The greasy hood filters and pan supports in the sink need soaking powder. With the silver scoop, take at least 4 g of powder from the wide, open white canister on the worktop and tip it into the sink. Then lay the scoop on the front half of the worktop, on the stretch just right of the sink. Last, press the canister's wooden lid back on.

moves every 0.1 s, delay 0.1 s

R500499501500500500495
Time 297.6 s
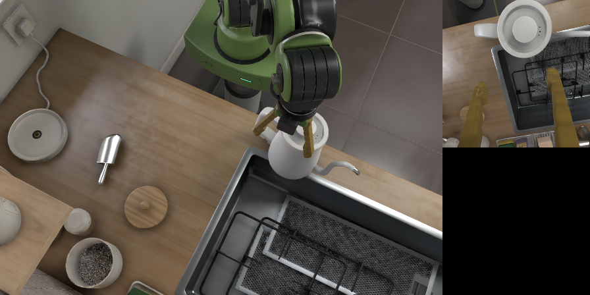C569 R535688326500600500590500457096e519600468

R496501501500503500500
R490504501500508500491
R478509500500517500500
R465514499500526500492
R456518499500532500500
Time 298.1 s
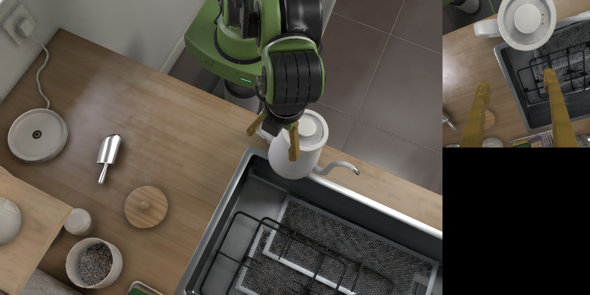C569 R525693326501600500577500436083e521600468

R452520499500535500495
R451521499500536501500
R450521499500536501495
R450520499500536501500
R450520498500536500495
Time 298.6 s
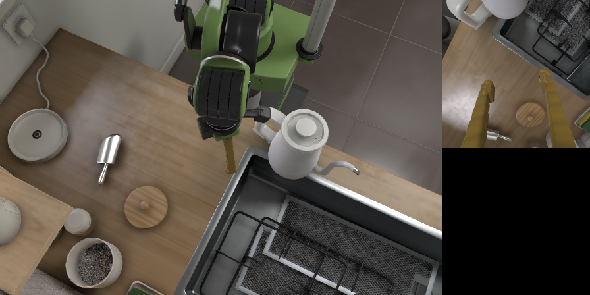C569 R499704325502600500522499402073e523600463

R450520498500536500500
R450521499500536500494
R450521499500537500500
R450520498500537500495
R450520498500536500500
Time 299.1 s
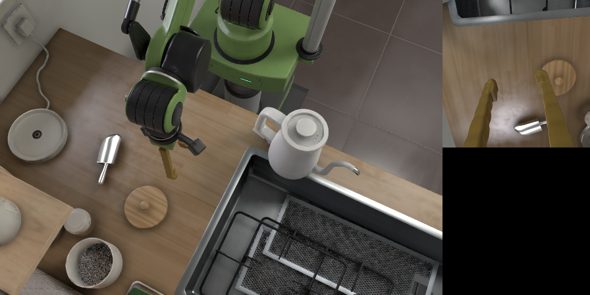C569 R472716324505600498456500410060e520599451

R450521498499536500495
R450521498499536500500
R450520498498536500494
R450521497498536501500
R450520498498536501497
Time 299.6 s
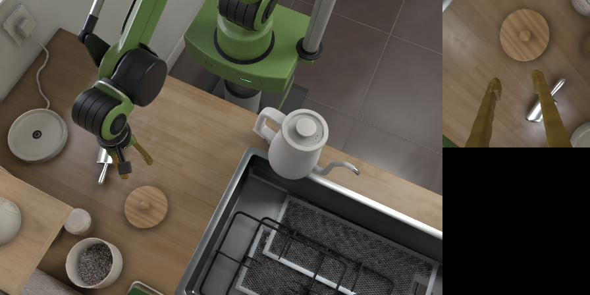C569 R446727323504600493410500457050e511601438

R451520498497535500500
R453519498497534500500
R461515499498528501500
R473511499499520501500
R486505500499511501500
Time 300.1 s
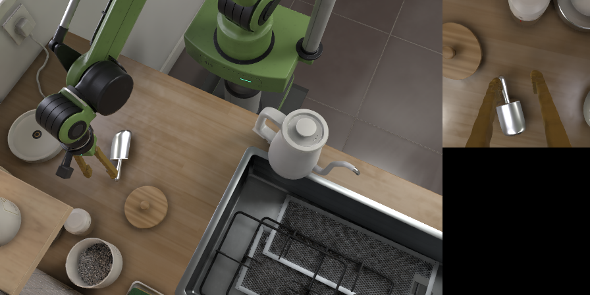C569 R424737322499599488400501510048e501604429

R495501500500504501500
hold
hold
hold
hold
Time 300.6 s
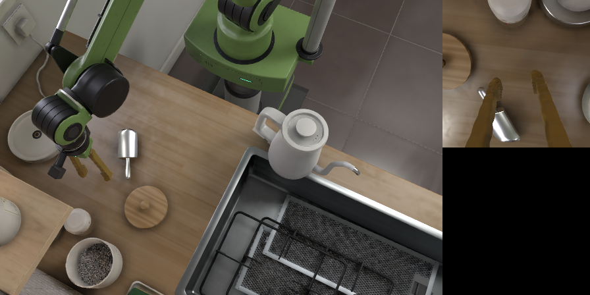C569 R422737322498599488401500513048e500604428

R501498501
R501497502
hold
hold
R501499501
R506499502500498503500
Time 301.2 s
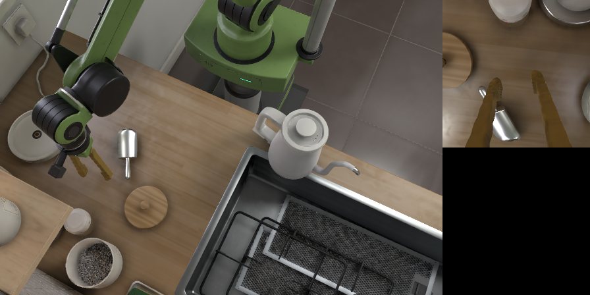C569 R422737322498599488401500513048e501604429

R512499504500496506500
R522499508501493511500
R529499510501491516500
R535498510500490518500
R533498510499490517500
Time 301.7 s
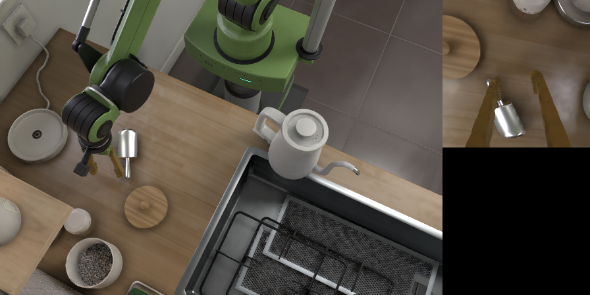C569 R433737325481597488402481502048e512601438

R525499508499492513500
R517499505499494508500
R508499503500497503500
R503499502500499501500
hold
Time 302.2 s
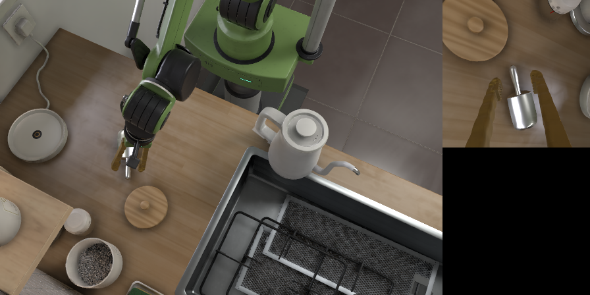C569 R443737328465593485407464492048e517600445

hold
R499503500500500500487
R497508499500500500476
R495514498
R495516497500499500500
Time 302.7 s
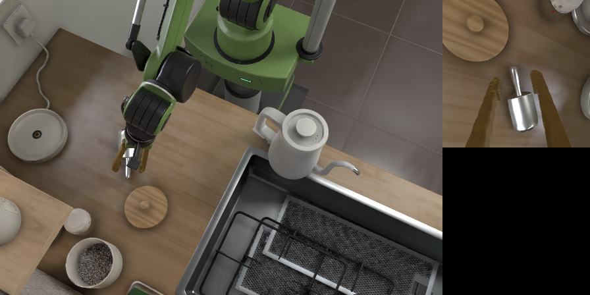C569 R441741327465592484407464491039e515600441

R496514497
R497508499
R499503501
R500500501
hold
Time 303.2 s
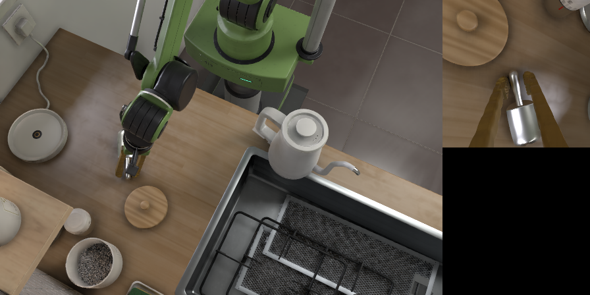C569 R440746326465592484407464491024e512601436

R500499501500500499476
hold
hold
hold
hold
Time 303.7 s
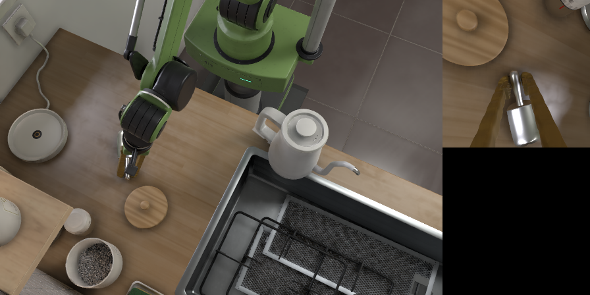C569 R440746326466593484407465491014e512601436

hold
hold
hold
hold
hold
R501493501500500496500
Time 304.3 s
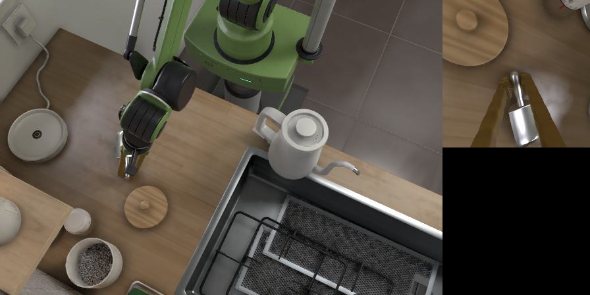C569 R440746326467593484407465491012e512601436

R502486501501498492500
R503479503503491489500
R504476504504483487500
R504475507505474489500
R505477508505466492500
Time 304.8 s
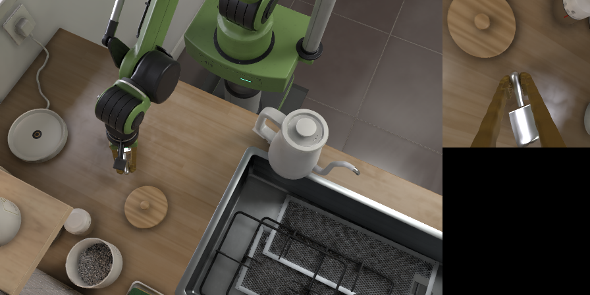C569 R441736328488598485407484467011e513600442

R506478509504463493500
R505478509504463494500
R505478509505463494500
R505479509505462495500
R504482507504462495500
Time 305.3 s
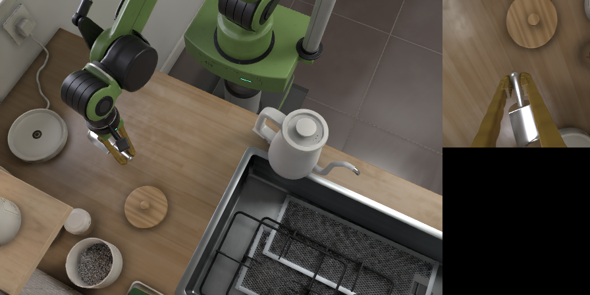C569 R444725332508599492449497414011e514600444

R503483506503462496500
R502484505502462497500
R501486504501462497500
R501486503501462498500
R501487502501462498500
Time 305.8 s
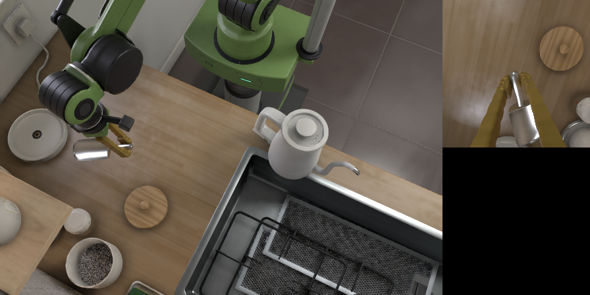C569 R445717334515599504517501402012e512600441

R501487502501462498500
R500487502502462498500
R498487500504463498500
R497488498506463498500
R497490496507463498500
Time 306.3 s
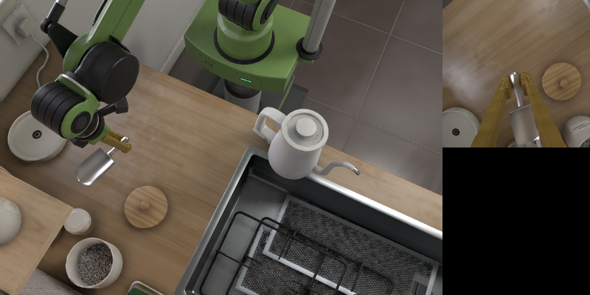C569 R444711333511597522581504442012e510601436

R497490494507463498500
R496489494508463499500
R495489494508463499500
R495490494508463500500
R494491493508463502500
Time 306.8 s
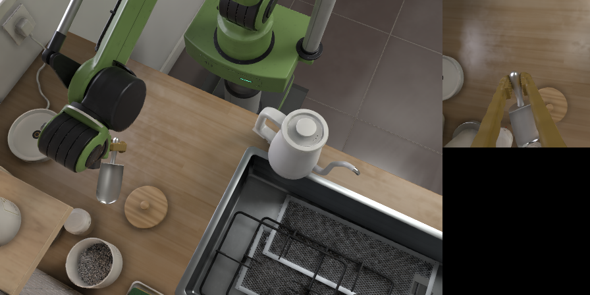C569 R441706330494593536600506501012e508603429

R494491491509464505500
R492491490510465508500
R491491488511465511500
R491491487510465513500
R492491487510465513500
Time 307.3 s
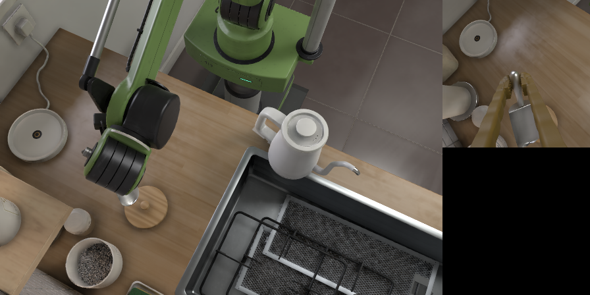C569 R437702323456581538577512563011e512603428

R492491487510466513500
R492492486509467512500
R493492487509469511500
R495493491507476508500
R498495495504485506500
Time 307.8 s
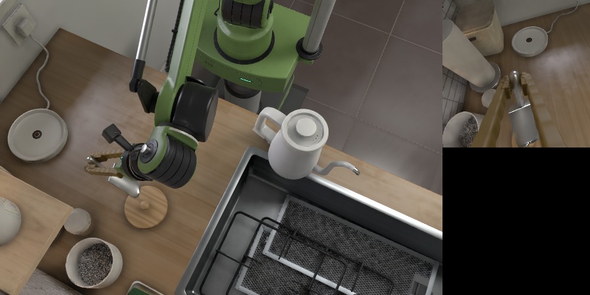C569 R433698316424564515526508596012e516601434

R498497498501493503500
R500499500500497501500
hold
hold
R499498493500501501500
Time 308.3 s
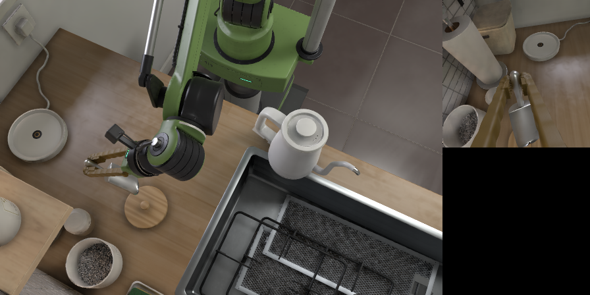C569 R432698316423562512521508597012e517601435

R498497484502502502500
R496496469504503504500
R495494459505504506500
R494494451505504508500
R493493449505504509500
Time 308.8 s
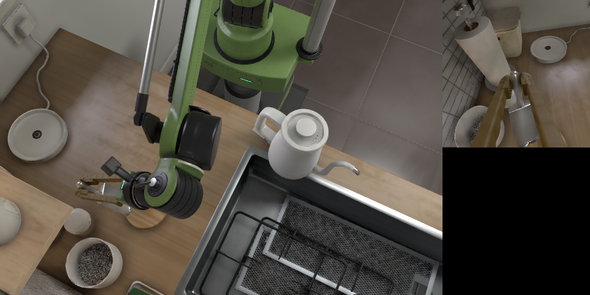C569 R429696295418553522527502596012e512606414

R491492449505503510500
R489494451505501512500
R488499459504498514500
R487506468503495515500
R487515480502491515500
